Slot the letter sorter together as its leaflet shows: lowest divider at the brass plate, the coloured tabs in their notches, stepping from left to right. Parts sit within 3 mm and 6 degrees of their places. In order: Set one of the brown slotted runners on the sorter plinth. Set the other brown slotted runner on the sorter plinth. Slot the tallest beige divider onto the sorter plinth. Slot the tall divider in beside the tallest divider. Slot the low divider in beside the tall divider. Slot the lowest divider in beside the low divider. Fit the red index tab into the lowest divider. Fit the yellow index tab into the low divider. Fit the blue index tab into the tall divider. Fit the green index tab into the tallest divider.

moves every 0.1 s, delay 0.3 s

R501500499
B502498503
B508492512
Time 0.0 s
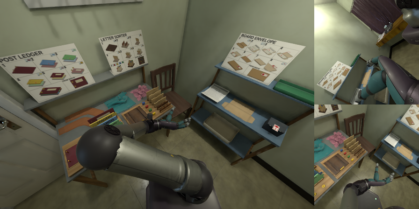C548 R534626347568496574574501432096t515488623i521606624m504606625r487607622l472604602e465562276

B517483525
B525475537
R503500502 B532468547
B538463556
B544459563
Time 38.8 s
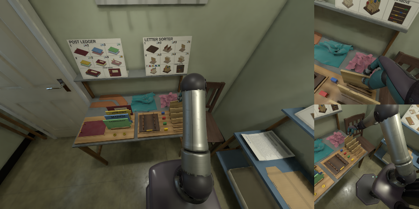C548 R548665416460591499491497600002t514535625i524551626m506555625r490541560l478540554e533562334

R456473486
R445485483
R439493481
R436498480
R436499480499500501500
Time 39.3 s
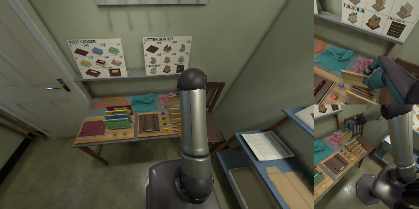C548 R537650413460591498491498600002t514535625i523551626m506555625r490541559l478540554e525552324

R436500480
R436500480
R436500480
R437501480
R439503480
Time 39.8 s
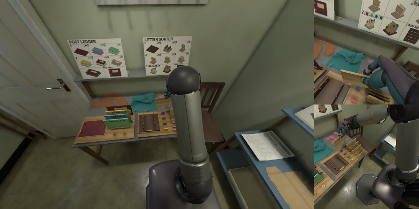C548 R511649405459591498491499600002t514535625i523551626m506555625r490541559l478540554e515546315

R445511482
R457521485
R471529490
R485531495
R494525497
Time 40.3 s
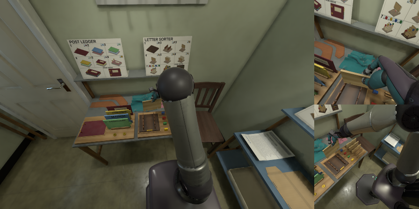C548 R485651398459591497491499600002t514535625i523551626m506555625r490541559l478540554e508545309

R499515498
R500506498500501500500
hold
Rt502508498i500500499m500499500
hold
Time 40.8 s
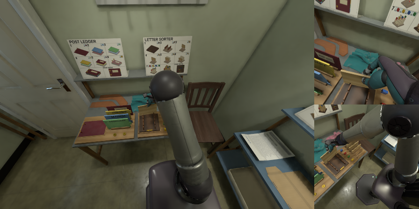C548 R480662396459591497491499600002t514535625i523551626m506555625r490541559l478540554e505549314

hold
hold
R502499499
hold
R503499499
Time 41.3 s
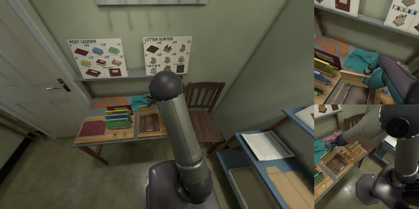C548 R479662396459591497492499600002t514536625i523551626m506555625r490541559l478540554e505549314

hold
hold
hold
hold
R501499499500501500500
R501500499499504499500
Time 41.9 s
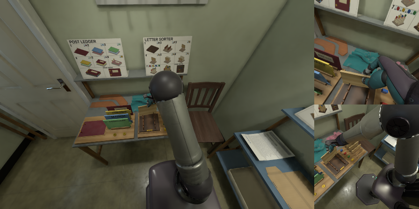C548 R480662396459591497492499600002t514536625i523551626m506555625r490541559l478540554e505549314

R500501499499508498500
R500502499499513497500
R500502499499514497500
R501501499499512497500
R501502500499508498500
R501503500
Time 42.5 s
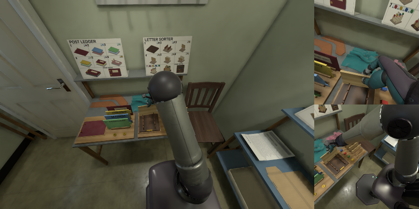C548 R480662397461592500502500600002t514536625i523551626m506555625r490541559l478540554e502548312

R501505500500502499500e489505501
R501506499
R501507499
R501507499
R501507499
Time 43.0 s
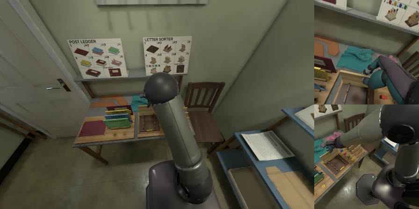C548 R480664397464593503511501599002t514536625i523551626m506555625r490541559l478540554e499549311

R501506499
R501505499
hold
hold
hold
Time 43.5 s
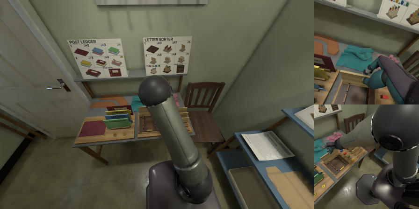C548 R480668397464593503511501599002t514536625i523551626m506555625r490541559l478540554e496552312

hold
hold
R501501499499500500500
R501503499
R501504499t503508497i500501499m500498499
R501505499
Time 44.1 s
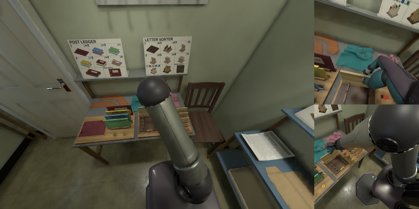C548 R480668397464593503511501599002t514536625i523551626m506555625r490541559l478540554e496552312

R501506499
R501507499
R501507499
R501506499
R501506499
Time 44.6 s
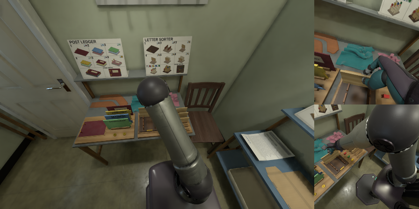C548 R480671397464593502511502599002t514536624i523551626m506555625r490541559l478540554e494554314

R502507499
R502506499
hold
R501501499
hold
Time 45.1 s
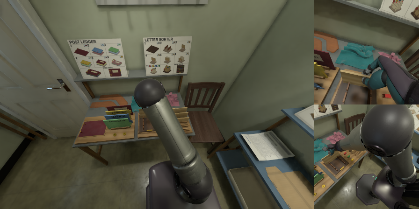C548 R480674397464593502511502599002t514536624i523551626m506555625r490541559l478540554e492556315

hold
Rt503506499
Rt501503500m500499500
Rt500499500m500501500
Rt500497500i500503501m500503500
Rt500496499i501508502m500505500
Rt500494499i501514500m500506500r500500502l500500502
Rt501497500i500510499r500498503
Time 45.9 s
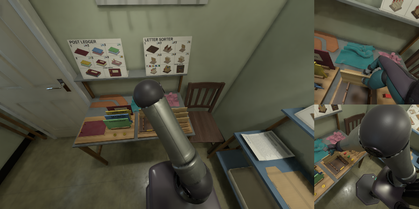C548 R480674397464593502511502599004t514534625i523551626m506556625r490541559l478540554e492557315

Rt501500500r500498503
Ri500502499r500499503l500500502
Rt500502500
R501498499i500499500r500500502l500500502
R501490499r500500502
